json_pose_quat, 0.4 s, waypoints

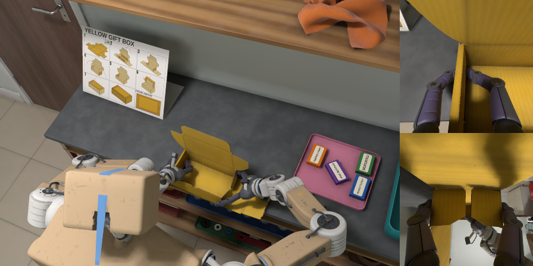R 416 -88 33, 3 79 -61, -100 4 1, 126, tips 0 -70 146, 0 74 147. L 461 103 21, 78 0 -63, 0 -100 0, 4, tips 0 5 143, 0 -16 147. Base. Camera -177 -414 1397, 47 31 -83, 40 -91 -11
{"right": {"position": [0.416, -0.088, 0.033], "rotation": [0.317, -0.619, 0.649, 0.309], "gripper": 0.126, "thumb": [0.000, -0.070, 0.146], "index": [0.000, 0.074, 0.147]}, "left": {"position": [0.461, 0.103, 0.021], "rotation": [0.001, -0.902, 0.000, -0.433], "gripper": 0.004, "thumb": [0.000, 0.005, 0.143], "index": [0.000, -0.016, 0.147]}, "base": [0.000, 0.000, 0.000]}

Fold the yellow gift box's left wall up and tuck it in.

{"right": {"position": [0.416, -0.087, 0.033], "rotation": [0.317, -0.619, 0.649, 0.308], "gripper": 0.125, "thumb": [0.000, -0.070, 0.147], "index": [0.000, 0.073, 0.147]}, "left": {"position": [0.461, 0.103, 0.017], "rotation": [-0.002, -0.900, 0.003, -0.435], "gripper": 0.000, "thumb": [0.000, 0.000, 0.141], "index": [0.000, -0.003, 0.143]}}
